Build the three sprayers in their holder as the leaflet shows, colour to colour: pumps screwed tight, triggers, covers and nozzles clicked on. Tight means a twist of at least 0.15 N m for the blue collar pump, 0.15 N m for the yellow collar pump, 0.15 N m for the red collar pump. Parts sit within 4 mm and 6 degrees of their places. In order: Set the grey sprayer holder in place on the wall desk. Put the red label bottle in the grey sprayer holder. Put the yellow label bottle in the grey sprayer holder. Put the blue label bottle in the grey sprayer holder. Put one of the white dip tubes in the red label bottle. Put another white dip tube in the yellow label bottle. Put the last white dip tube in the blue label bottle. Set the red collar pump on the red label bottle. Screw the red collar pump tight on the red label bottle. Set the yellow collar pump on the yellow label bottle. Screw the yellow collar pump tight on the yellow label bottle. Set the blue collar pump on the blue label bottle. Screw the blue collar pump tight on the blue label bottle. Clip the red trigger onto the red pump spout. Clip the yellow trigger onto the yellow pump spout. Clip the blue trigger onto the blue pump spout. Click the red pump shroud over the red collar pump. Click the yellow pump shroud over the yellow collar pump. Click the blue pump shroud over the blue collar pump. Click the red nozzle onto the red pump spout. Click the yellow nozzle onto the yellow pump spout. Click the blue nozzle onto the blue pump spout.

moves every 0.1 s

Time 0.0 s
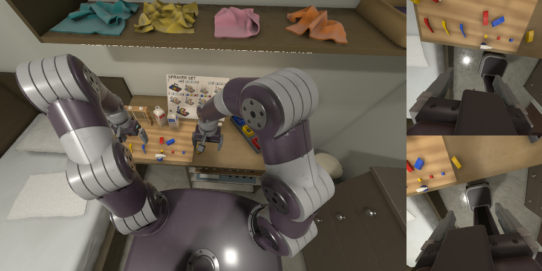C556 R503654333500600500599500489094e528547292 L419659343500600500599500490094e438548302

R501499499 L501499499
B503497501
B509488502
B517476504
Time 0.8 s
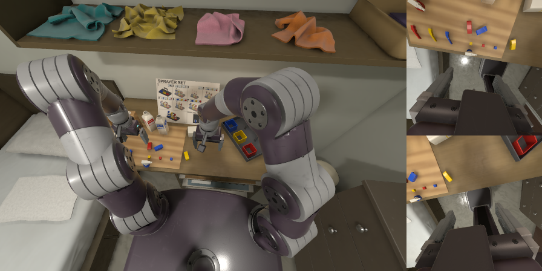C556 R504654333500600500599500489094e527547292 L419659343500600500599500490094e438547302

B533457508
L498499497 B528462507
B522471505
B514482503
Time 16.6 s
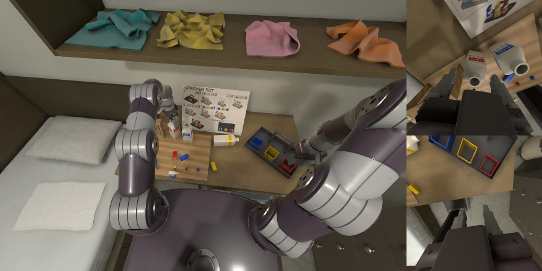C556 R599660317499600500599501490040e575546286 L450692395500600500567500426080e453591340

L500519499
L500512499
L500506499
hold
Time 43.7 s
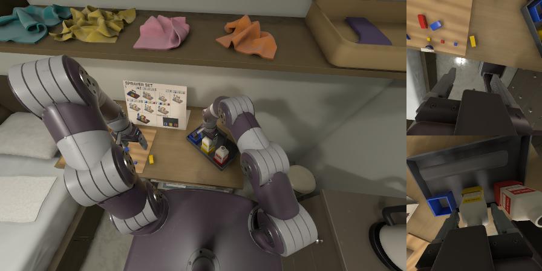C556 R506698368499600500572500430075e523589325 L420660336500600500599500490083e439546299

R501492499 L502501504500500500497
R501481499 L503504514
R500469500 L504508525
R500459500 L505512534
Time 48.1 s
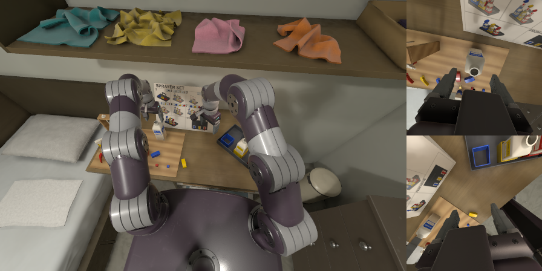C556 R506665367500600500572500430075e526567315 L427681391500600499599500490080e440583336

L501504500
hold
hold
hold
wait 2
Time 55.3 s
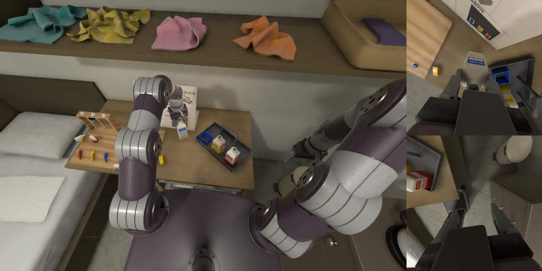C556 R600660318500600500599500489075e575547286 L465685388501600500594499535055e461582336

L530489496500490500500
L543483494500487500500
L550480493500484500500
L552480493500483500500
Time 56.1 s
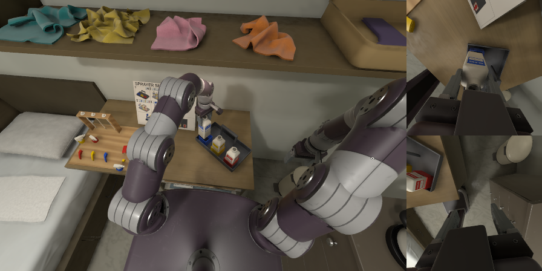C556 R600661318500600500599500489075e575547287 L500675385500600500573500568055e480579331

L508509499500495499500
L502509498
L500505499
hold
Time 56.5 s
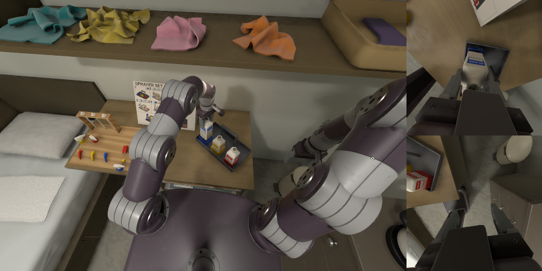C556 R600660318500600500599500489075e575547286 L502679385500600500571500571055e481581332

hold
hold
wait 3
L497503501500499500500
L496507502
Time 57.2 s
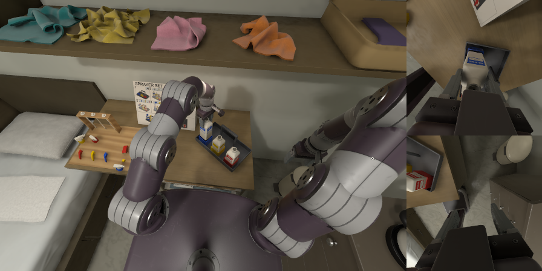C556 R600660318500600500599500489075e575547287 L501680386500600500570500571055e481582332

L497509501
L498508500
L499507499
L499507499
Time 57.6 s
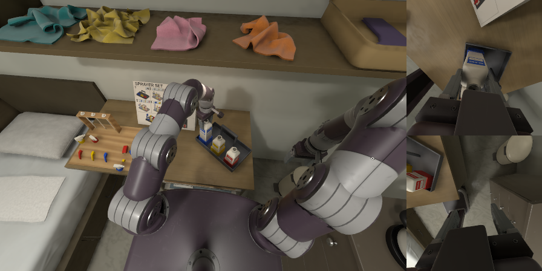C556 R600661318500600500599500489075e575547286 L501684386501600499570500571055e481585333

L499506499
L499504499
L499503499
L498502499
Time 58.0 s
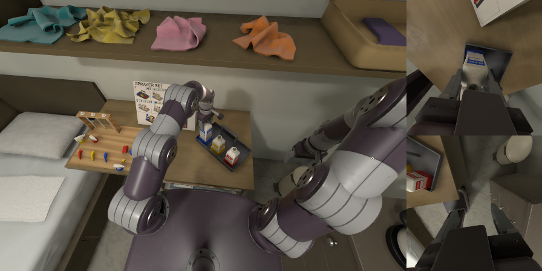C556 R600661318500600500599500489075e575547286 L501686386500600500570500571055e482587334

hold
hold
hold
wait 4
L498507499
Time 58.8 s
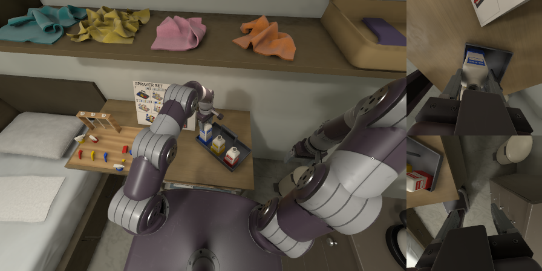C556 R600661318500600500599500489075e575547286 L501687386501600500570500571055e481587334

L498515499
L498520500
L498522500
L498517499
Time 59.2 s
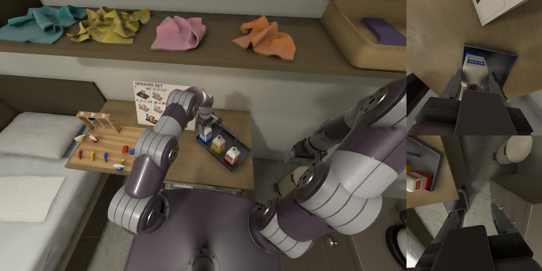C556 R600661318500600500599500489075e575547286 L501696386501600499570500571055e482593336

L498511499
L498507499
L498508500
hold
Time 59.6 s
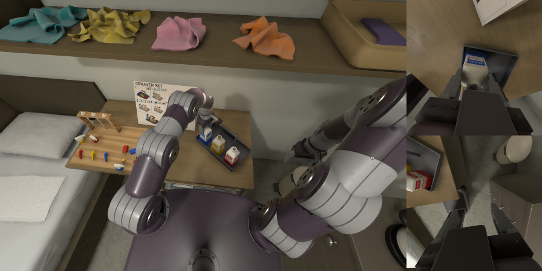C556 R600661318500600500599500489075e575547288 L501696387501600500570500571055e482595337

hold
hold
L499500501
hold
hold
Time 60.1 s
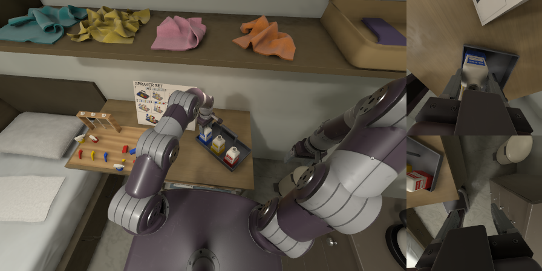C556 R600661318500600500599500489075e575547287 L501696386500600499570500571055e482595336

hold
hold
L499499499500500500500
hold
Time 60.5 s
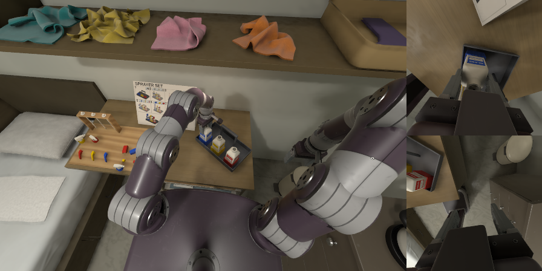C556 R600660318500600500599500489075e575547287 L501696386501600499570500571055e482595336

hold
hold
L499499499500500500520
hold
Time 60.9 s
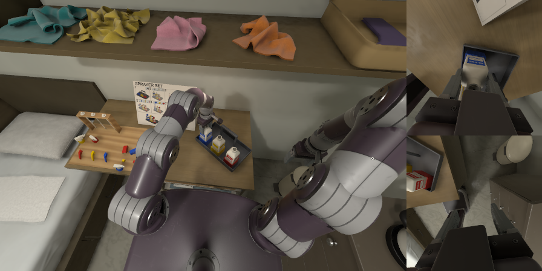C556 R600660318500600500599500489075e575547286 L501696386500600499570501571061e482595336

hold
hold
L499497499
L498488499501500500500
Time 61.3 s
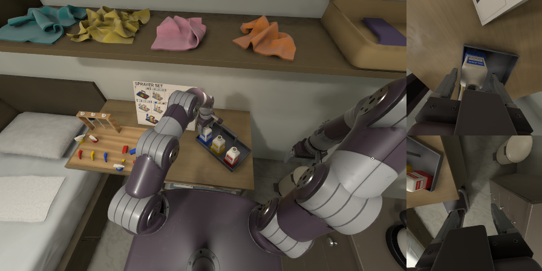C556 R600660318500600500599500489075e575547286 L501696386500600499570501571075e482594336

L497477498
L497467499502501500500
L496463500502502500460
L488470503503504500460
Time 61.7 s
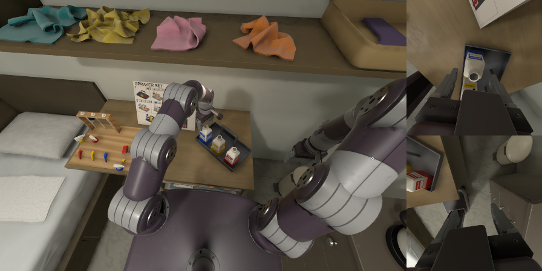C556 R600660318500600500599500489075e575547286 L500683386500600502571498570066e481584333

L477480507505506500466
L462489513508509500500
L449494517510512500500
L443499519512513500500
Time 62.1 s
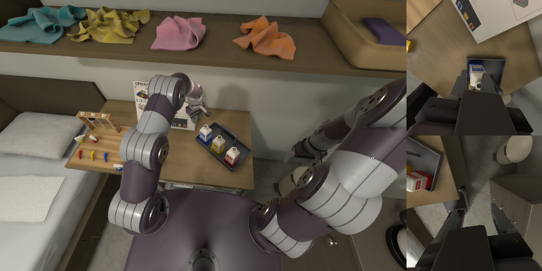C556 R600661318500600500599500489075e575547287 L485677392502599513580491559035e471576331

L441502520513514501500
L440503520513514502500
L442503519512513503500
L451501516511510503500
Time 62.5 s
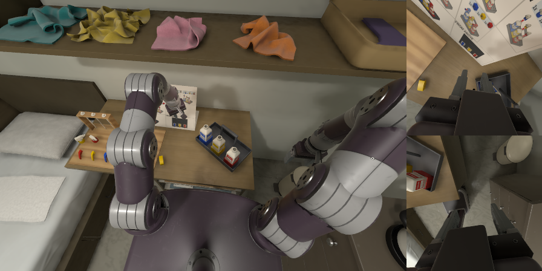C556 R600660318500600500599500489075e575547286 L459679400504595531591484538032e456576332

L463499511509507503500
L480499506505504502500
L494499501
L499499499
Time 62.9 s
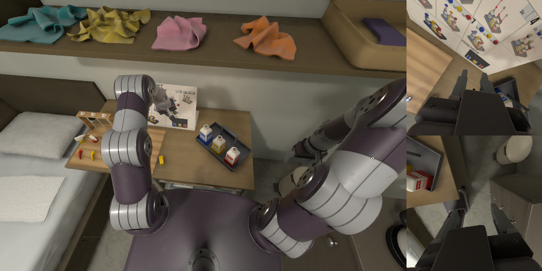C556 R600660318500600500599500489075e575547286 L449679404504592538594483530032e451576332

hold
hold
B497506500
B491516500
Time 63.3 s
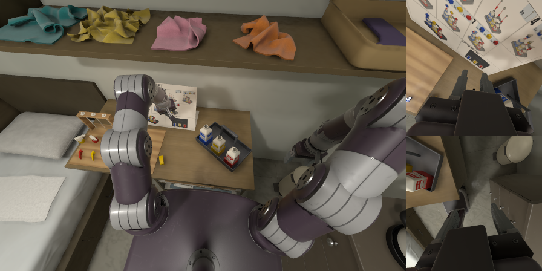C556 R600661318500600500599500489075e574547286 L449679403504592538594484531032e449576331

B485528499
B479537499
B475545500
B472550500
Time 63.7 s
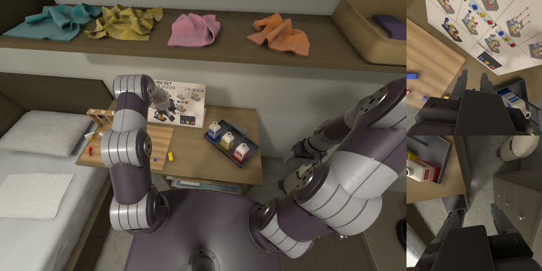C556 R599660317500600500599500489075e574546286 L448679403504592538594484531032e450576331

B470553499
B470553499
B472551499
B475546499
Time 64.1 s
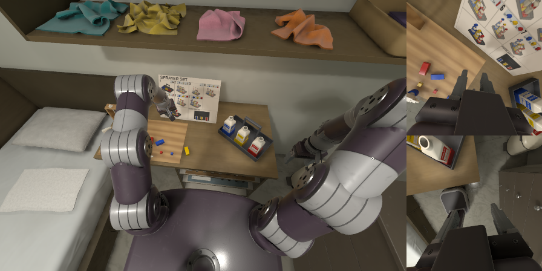C556 R600660318500600500599500489075e575547287 L449679404504592538594483531032e451576332

B479538500
B484528500
B490517500
B496507500
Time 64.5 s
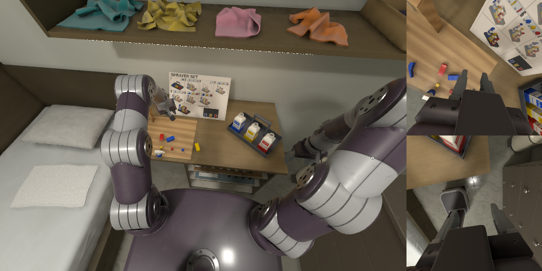C556 R601660318501600500599499489075e577547287 L450679404504592538594483531032e452577332

hold
hold
hold
hold
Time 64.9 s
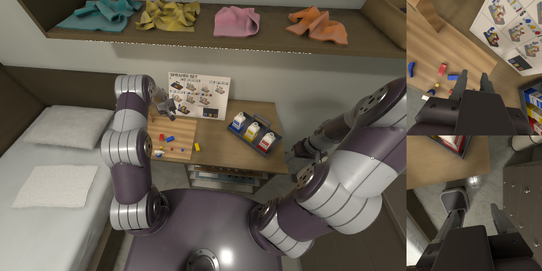C556 R600661318500600500599500489075e574547286 L449679403504592538594484531032e450577332

hold
hold
hold
L498499500
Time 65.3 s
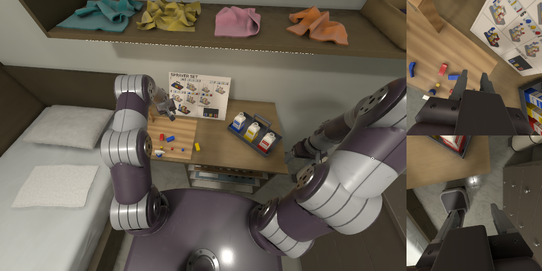C556 R600660318500600500599500489075e575547287 L449679404504592538594483531032e451576332

L485497504503503501500
L470494508507507502500
L456491510510510503500
L447488512512511504500
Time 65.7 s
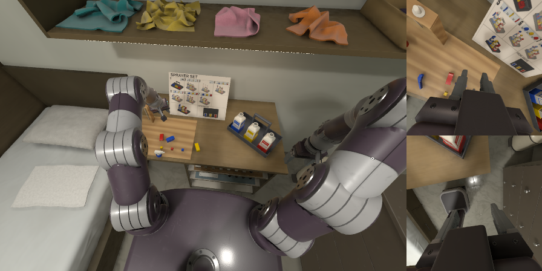C556 R600660318500600500599500489075e575547286 L437677407505589546597484520032e443578330

L443487513513511505500
L443487513513511506500
L445488515512511507500
L449492516512510507500
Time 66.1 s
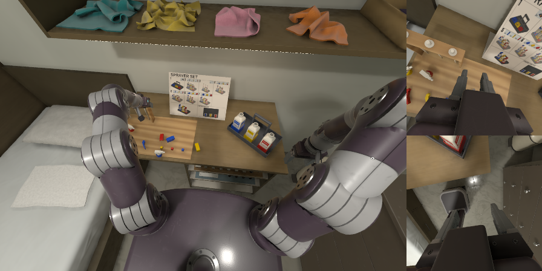C556 R600660318500600500599500489075e575547287 L415672412507581559599489504032e430585326

L459497517511508506500
L471502516508506505500
L484505514506504504500
L494507511504503503500
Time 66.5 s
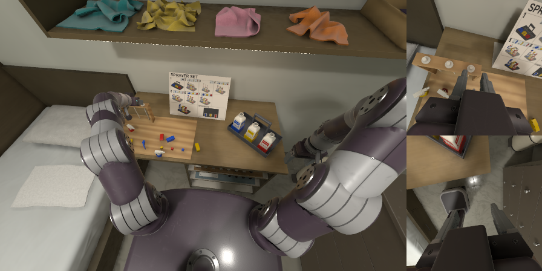C556 R600660318500600500599500489075e575547286 L399672420508572569600498491032e423597326

L500505507
L502503503501500501500
hold
hold
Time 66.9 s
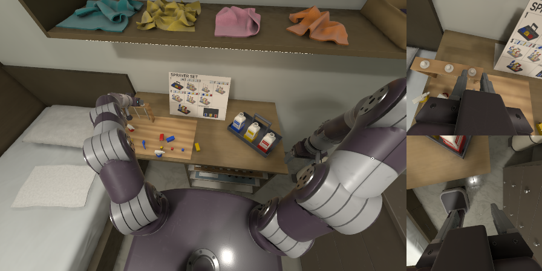C556 R600660318500600500599500489075e575547286 L398674422507571570599500489032e423600327

hold
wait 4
L501499499
L502499499
hold
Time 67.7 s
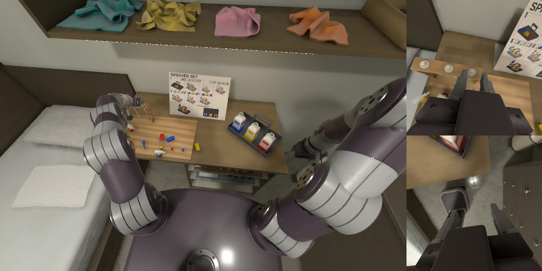C556 R600660318500600500599500489075e575547287 L399674422507571570599500489032e423600327

hold
hold
L499506505
L498514511501500499500
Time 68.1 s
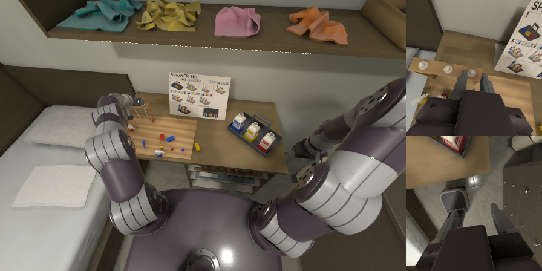C556 R600660318500600500599500489075e575547287 L398676424508571570599500489032e422602328

L500517514
L501515515
L502510511
L502505505
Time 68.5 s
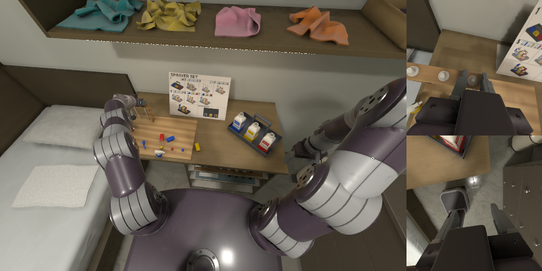C556 R600660318500600500599500489075e575547286 L399683429508571570599499489032e422612332

hold
hold
hold
hold
L500499499500500500468
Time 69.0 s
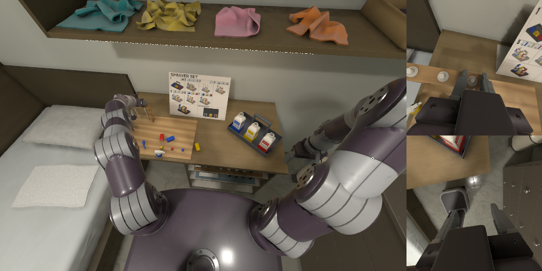C556 R600660318500600500599500489075e575547286 L399683430508570571599499489032e422613332

hold
hold
hold
L501497499
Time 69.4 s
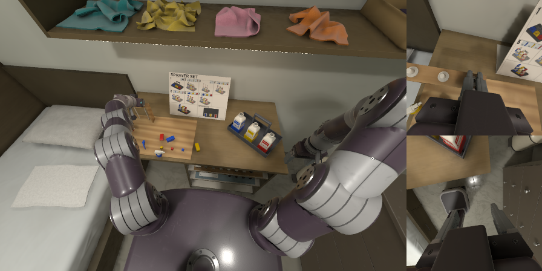C556 R600660318500600500599500489075e575547286 L398683430508570571599499489010e422613332

L501486499
L501472499
L501459498
L500451498
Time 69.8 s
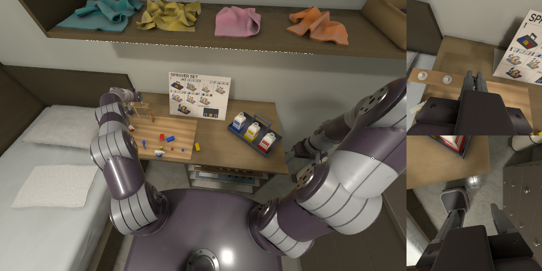C556 R600660318500600500599500489075e575547286 L399672430508570571599499490010e423604331

L500449498
L500449498
L500449499
L501452499
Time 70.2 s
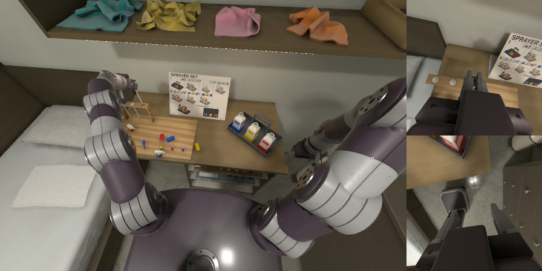C556 R600660318500600500599500489075e575547286 L398647430508570571599500490010e424589329

L505463498
L511475496499502500500
L524486490496504499500
L537494484494504497500
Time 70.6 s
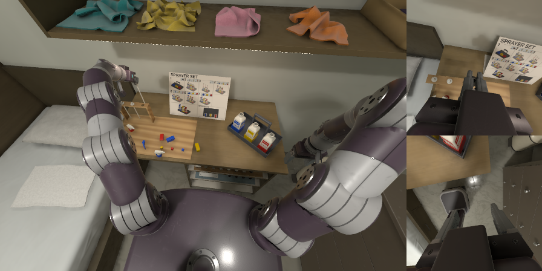C556 R600660318500600500599500489075e575547286 L406639427511573568599498486010e427580327

L546498480493505497500
L549500478493507497500
L550501478493508498500
L549501479493508498500
